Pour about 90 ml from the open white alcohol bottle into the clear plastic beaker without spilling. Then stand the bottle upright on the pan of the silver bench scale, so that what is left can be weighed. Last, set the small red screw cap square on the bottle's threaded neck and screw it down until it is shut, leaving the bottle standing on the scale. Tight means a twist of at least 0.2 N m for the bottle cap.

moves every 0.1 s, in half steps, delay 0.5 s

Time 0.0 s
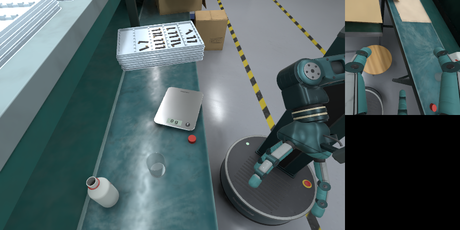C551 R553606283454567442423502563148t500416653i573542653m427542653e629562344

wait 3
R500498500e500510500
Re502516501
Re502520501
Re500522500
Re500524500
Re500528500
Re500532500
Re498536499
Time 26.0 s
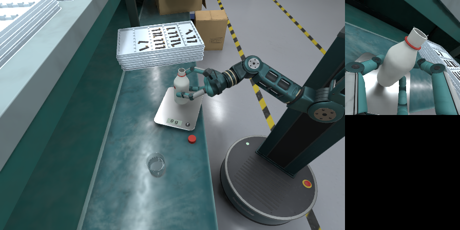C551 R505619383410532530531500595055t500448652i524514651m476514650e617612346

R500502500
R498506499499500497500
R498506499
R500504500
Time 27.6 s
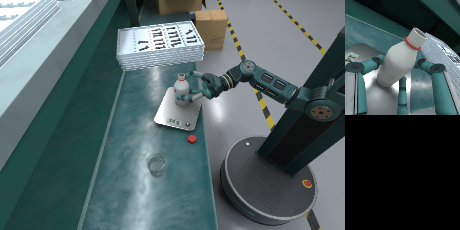C551 R505627386411533530532499595055t500448652i524514651m476514650e616612347

Ri488492495m511493496
Ri489492495m511493496
Ri489492495m511492496
Ri489491495m510492495
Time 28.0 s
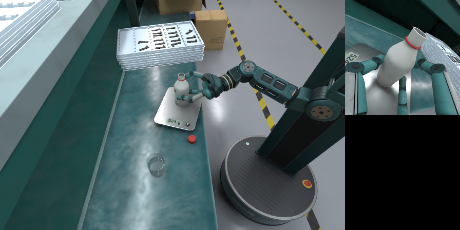C551 R505627386411533530532499595055t500448652i524514651m476514650e616612347

Rt500514498i492494497m507495497
Rt500503500i498499500m502499500
Rt500499500i501500500m499500500
Rt500499500i501501500m498501500
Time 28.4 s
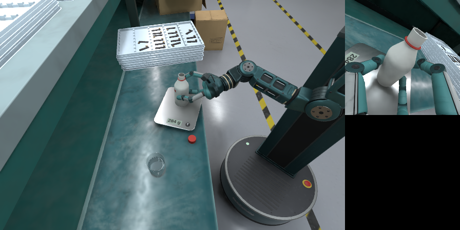C551 R506627386411534530532499595055t500448652i524514651m476514651e616612347

Rt500499500i502501500m498501500
Rt500499500i502501500m497502500
Rt500494500i509505500m490506501
Rt500488500i522513500m479512501
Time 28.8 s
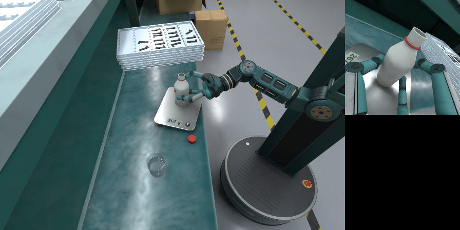C551 R505627386411534530532499595056t500447652i524514651m476514651e616612347

Rt500488500i524514500m478513501
Rt500494500i517510501
Rt500501500
Rt500504500i502501500
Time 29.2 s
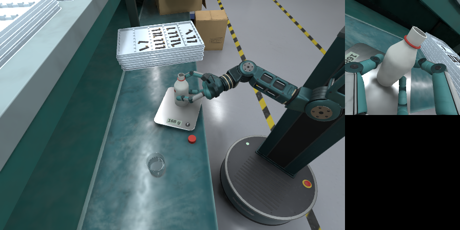C551 R505627386411534530532499595061t500445652i526515651m474515651e616612347

Rt500504500
Rt500504500
Rt500504500
Rt500505500
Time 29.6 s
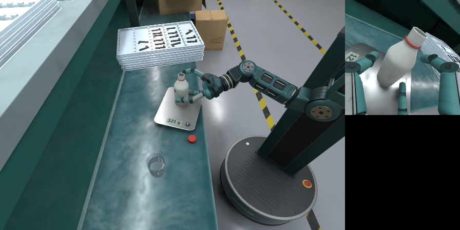C551 R505627386411534530532499595102t500433653i549528652m453527652e616612347

hold
R505496498t500504500i496498500m504498500
R522486490t500508500i491495500m509495500
R538478477500500496500t500510500i489494500m511494500
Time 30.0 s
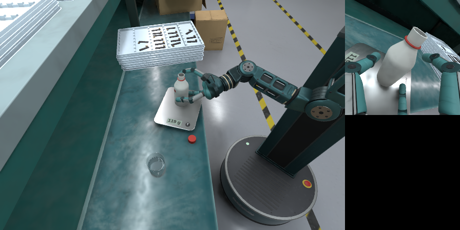C551 R505627386411534530532499595103t500437653i551529652m450529652e616612347

R547472461497500488500t500509500i489494500m511494500
R544470447494498478500t500510500i490494500m510494500
R530478445493496471500t500511500i490494500m509495500
R515488450492496468500t500511500i496498500m504498500
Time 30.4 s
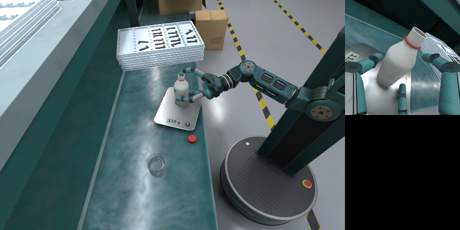C551 R506627386411534530532499595099t500442653i550529652m450529652e616612347

R504494454491496466500t500505500i496498500m504498500
R500498454491496466500i499499500m501499500
R494500456491496466500t500505499i493496499m507496499
R494500458491496466500t500502500i499499500m501499500
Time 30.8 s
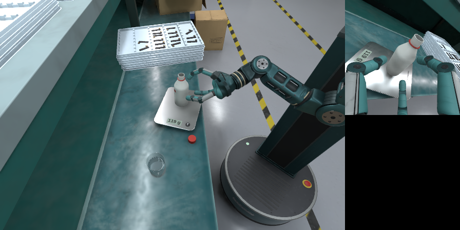C551 R515621378414542529531499595072t500453653i538522652m463521652e623612342

R493500460491496466500t500505499i495497499m505497499
R493502460491496466500t500499500i502501500m498501500
R491502459491496466500
R491502459491496466500i502501501
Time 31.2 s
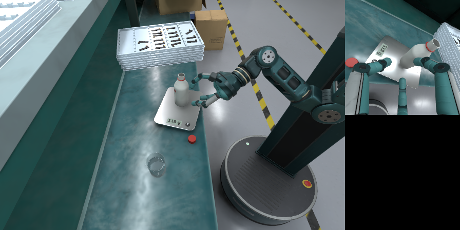C551 R517620367427564523528497596058t500463653i532518652m468518652e618612345

R491504459491496466500m499501501
R491506459491496466500
R489508459491496466500
R486514457490496468500
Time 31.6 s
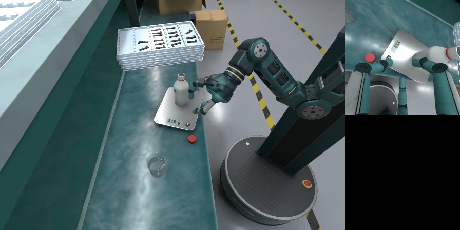C551 R517621358445582517524497597049t500467652i528516652m472516652e604610349

R484524456490498468500
R483530463492498468500
R484532476493498475500
R488530488494498484500
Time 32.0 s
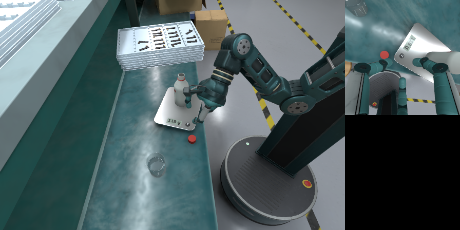C551 R515622349468594510521497598054t500465652i530518652m469518652e590605349

R493518497
hold
hold
hold
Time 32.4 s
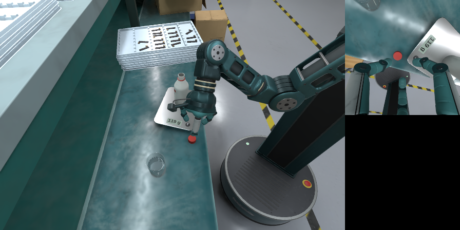C551 R513627340493600503518498598054t500465652i530517653m469518653e578600348

R501514498t500503500i496498500m504498500
R500530496t500504500m505497500
R500538496t500504500i496498500
R502538496t500501500m502499499
